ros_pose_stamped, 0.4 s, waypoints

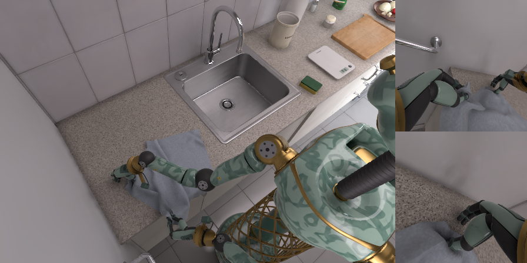R 440 -494 928, 3 -2 -100, 79 -61 4, 40, tips 13 11 104, 18 64 105, 3 64 105. L 376 -263 984, -12 -93 -35, -98 4 22, 0, tips 14 -40 102, 19 -46 107, 4 -31 101. Camera 453 -81 1867, -35 -39 -85, -80 60 5
right_pose: {position: {x: 0.4395, y: -0.4940, z: 0.9276}, orientation: {x: 0.897, y: 0.441, z: 0.011, w: 0.017}}
right_gripper: {position: 0.0401}
right_thumb: {thumb_x: 0.0130, thumb_y: 0.0111, thumb_z: 0.1043}
right_index: {index_x: 0.0179, index_y: 0.0638, index_z: 0.1050}
right_middle: {middle_x: 0.0033, middle_y: 0.0637, middle_z: 0.1052}
left_pose: {position: {x: 0.3759, y: -0.2628, z: 0.9844}, orientation: {x: 0.611, y: -0.549, z: 0.326, w: 0.469}}
left_gripper: {position: 0.0000}
left_thumb: {thumb_x: 0.0145, thumb_y: -0.0400, thumb_z: 0.1025}
left_index: {index_x: 0.0189, index_y: -0.0460, index_z: 0.1066}
left_middle: {middle_x: 0.0043, middle_y: -0.0313, middle_z: 0.1012}

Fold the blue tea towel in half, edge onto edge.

right_pose: {position: {x: 0.3945, y: -0.4953, z: 0.9724}, orientation: {x: 0.867, y: 0.497, z: 0.008, w: 0.016}}
right_gripper: {position: 0.0360}
right_thumb: {thumb_x: 0.0130, thumb_y: 0.0147, thumb_z: 0.1046}
right_index: {index_x: 0.0180, index_y: 0.0643, index_z: 0.1051}
left_pose: {position: {x: 0.3763, y: -0.2623, z: 0.9844}, orientation: {x: 0.611, y: -0.548, z: 0.325, w: 0.469}}
left_thumb: {thumb_x: 0.0182, thumb_y: -0.0696, thumb_z: 0.0823}
left_index: {index_x: 0.0141, index_y: -0.0160, index_z: 0.0894}
left_middle: {middle_x: 0.0048, middle_y: -0.0259, middle_z: 0.0970}
